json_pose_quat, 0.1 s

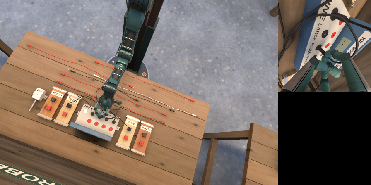R 607 -9 88, 76 -10 -65, 64 -8 76, 16, tips 0 30 107, 9 5 150, -8 5 150. Base. Camera 728 119 1194, -31 5 -95, -34 93 16
{"arm": {"position": [0.607, -0.009, 0.088], "rotation": [0.319, 0.681, 0.599, 0.275], "gripper": 0.016, "thumb": [0.000, 0.030, 0.107], "index": [0.009, 0.005, 0.150], "middle": [-0.008, 0.005, 0.150]}, "base": [0.000, 0.000, 0.000]}

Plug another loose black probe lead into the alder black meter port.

{"arm": {"position": [0.606, -0.009, 0.076], "rotation": [0.315, 0.683, 0.601, 0.271], "gripper": 0.001, "thumb": [0.000, 0.030, 0.106], "index": [-0.003, 0.000, 0.144], "middle": [0.002, 0.000, 0.144]}}
